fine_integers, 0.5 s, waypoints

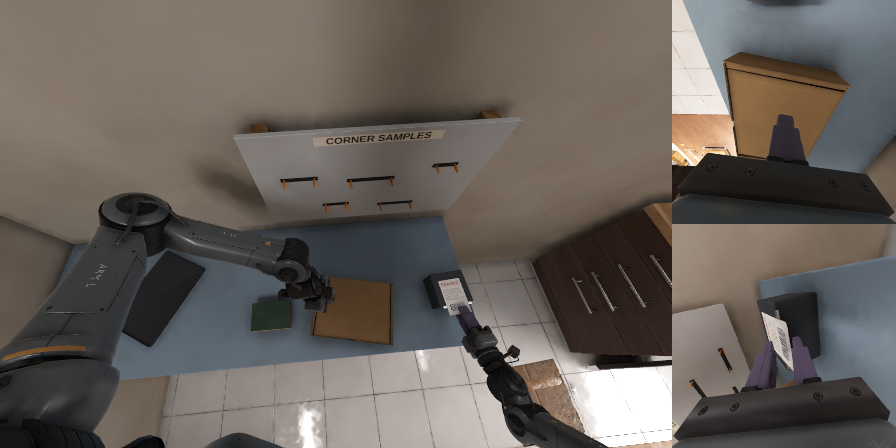R 422 -356 85, 83 37 -42, -39 -18 -91, 25. L 336 76 143, 4 -24 -97, 99 15 0, 0. Base. Head 15 63. Camera 221 17 916, 44 12 -89, 26 -96 0
42188,-35648,8465,-17518,11341,-7271,2500,33616,7579,14304,19197,22369,-2353,0,0,0,0,2658,11013

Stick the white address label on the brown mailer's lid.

42833,-35318,8179,-17526,11359,-7270,0,33585,7567,14299,19196,22369,-2359,0,-3,9,1,2677,11014
